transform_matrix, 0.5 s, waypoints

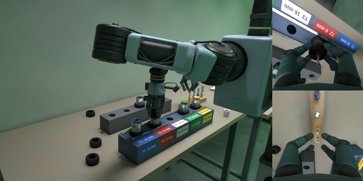R 483 -303 120, 0 0 -100, -100 0 0, 19, tips 19 -18 131, 19 17 131, -19 17 131, -19 -17 131. L 334 163 146, 0 0 -100, -47 88 0, 26, tips 20 22 130, 19 -21 130, -19 -22 130, -19 23 130. Base. Camera -191 751 490, 71 -64 -31, -67 -75 2
right matrix: -0.003 -1.000 -0.003 0.483 -1.000 0.003 -0.002 -0.303 0.002 0.003 -1.000 0.120; gripper: 0.019; thumb: 0.019 -0.018 0.131; index: 0.019 0.017 0.131; middle: -0.019 0.017 0.131; ring: -0.019 -0.017 0.131
left matrix: -0.880 -0.475 0.004 0.334 -0.475 0.880 0.003 0.163 -0.005 0.001 -1.000 0.146; gripper: 0.026; thumb: 0.020 0.022 0.130; index: 0.019 -0.021 0.130; middle: -0.019 -0.022 0.130; ring: -0.019 0.023 0.130
base: 0.000 0.000 0.000

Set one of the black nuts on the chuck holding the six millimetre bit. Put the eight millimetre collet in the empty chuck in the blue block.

right matrix: -0.003 -1.000 -0.003 0.483 -1.000 0.003 -0.003 -0.301 0.003 0.003 -1.000 0.104; index: 0.019 0.018 0.131; middle: -0.019 0.018 0.131; ring: -0.019 -0.018 0.131
left matrix: -0.861 -0.508 0.002 0.334 -0.508 0.861 0.004 0.164 -0.003 0.002 -1.000 0.145; thumb: 0.020 0.024 0.130; index: 0.019 -0.023 0.130; middle: -0.019 -0.024 0.130; ring: -0.019 0.025 0.130
